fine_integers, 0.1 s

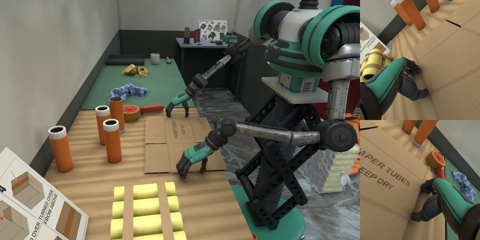R 451 -218 14, 1 -1 -100, 100 -5 1, 73, tips 15 4 124, 19 92 125, 4 91 126, -12 92 122, -28 93 108. L 456 227 15, 1 -1 -100, -100 2 -1, 52, tips 15 -13 124, 19 -81 126, 4 -81 125, -12 -81 122, -28 -82 110. Base. Camera 619 915 599, -14 -87 -47, -99 14 4
45119,-21814,1437,22626,21546,-35,7305,1481,352,12444,1858,9218,12532,432,9097,12559,-1238,9160,12160,-2764,9314,10768,45598,22663,1508,-21953,22431,-170,5238,1480,-1338,12413,1872,-8102,12562,416,-8050,12494,-1234,-8092,12155,-2753,-8245,10963,0,0,0

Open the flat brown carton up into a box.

44285,-21655,1208,22301,22045,-10,5634,1585,1631,12444,2047,8550,12582,431,8730,12502,-1241,9143,12160,-2800,9334,10761,43878,21419,1275,-22121,22429,-137,5175,1472,-1262,12508,2194,-7872,12598,414,-8119,12523,-1236,-8074,12152,-2752,-8249,10961,3,-11,-1
